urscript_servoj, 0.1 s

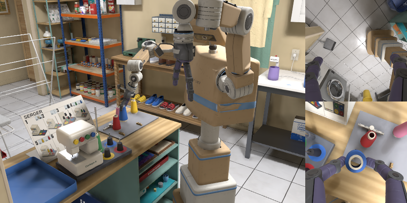R joints 98 53 -114 112 -72 -27 -90, 423 -406 206, 35 -23 -91, -53 -85 1, 33, tips 0 -26 145, 0 24 146. L joints 168 14 145 70 56 95 -71, 329 461 614, 0 0 -100, 0 -100 0, 126, tips 0 75 146, 0 -74 147. Torso joints 605. Base. Camera 609 1259 906, -21 -91 -37, -97 23 -2
servoj([1.7100, 0.9280, -1.9858, 1.9567, -1.2609, -0.4762, -1.5735]) # right
rq_move(189) # right
set_thumb([0.000, -0.026, 0.145]) # right
set_index([0.000, 0.024, 0.146]) # right
servoj([2.9363, 0.2374, 2.5328, 1.2173, 0.9852, 1.6531, -1.2321]) # left
rq_move(0) # left
set_thumb([0.000, 0.075, 0.146]) # left
set_index([0.000, -0.074, 0.147]) # left
set_torso([0.605])
set_base([0.000, 0.000, 0.0000])

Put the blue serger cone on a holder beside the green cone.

servoj([1.6943, 0.8173, -1.9543, 1.8746, -1.2118, -0.4515, -1.7004]) # right
rq_move(218) # right
set_thumb([0.000, 0.006, 0.131]) # right
set_index([0.000, -0.019, 0.123]) # right
servoj([2.9367, 0.2383, 2.5336, 1.2167, 0.9846, 1.6539, -1.2321]) # left
set_base([0.000, 0.000, -0.0001])
